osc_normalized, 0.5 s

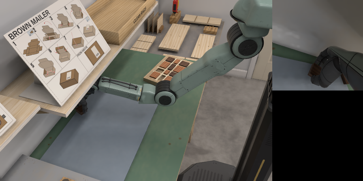R 812 136 72, 1 0 -100, 93 -38 1, 41, tips 19 24 148, 31 84 150, 8 85 149, -13 51 68. Base. Camera 122 996 1050, 30 -71 -64, -93 -36 -3

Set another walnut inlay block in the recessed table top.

[-0.310, -0.594, 0.011, -0.009, -0.003, 0.037, 0.54, 0.000, 0.000, 0.000, 0.000, 0.000, 0.000, 0.000, 0.000, 0.000, 0.000, 0.000, 0.000, 0.000, 0.000, 0.000]
